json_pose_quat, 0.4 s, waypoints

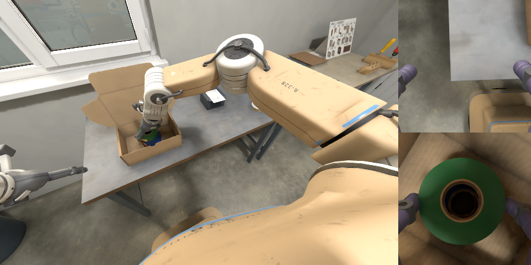R 544 -7 78, 44 23 -87, 47 -88 0, 82, tips 0 -52 146, 0 46 147. L 406 263 155, 50 0 -87, 0 -100 1, 103, tips 0 60 146, 0 -59 147. Base. Head -27 50. Camera 98 -33 536, 57 -29 -77, -45 -89 0
{"right": {"position": [0.544, -0.007, 0.078], "rotation": [0.061, -0.939, -0.234, -0.247], "gripper": 0.082, "thumb": [0.000, -0.052, 0.146], "index": [0.000, 0.046, 0.147]}, "left": {"position": [0.406, 0.263, 0.155], "rotation": [0.002, 0.967, 0.001, 0.257], "gripper": 0.103, "thumb": [0.000, 0.060, 0.146], "index": [0.000, -0.059, 0.147]}, "base": [0.000, 0.000, 0.000], "head": [-0.469, 0.872]}

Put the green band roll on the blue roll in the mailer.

{"right": {"position": [0.544, -0.007, 0.059], "rotation": [0.062, -0.938, -0.233, -0.248], "gripper": 0.069, "thumb": [0.000, -0.053, 0.146], "index": [0.000, 0.047, 0.147]}, "left": {"rotation": [0.002, 0.966, 0.000, 0.257], "index": [0.000, -0.060, 0.146]}}
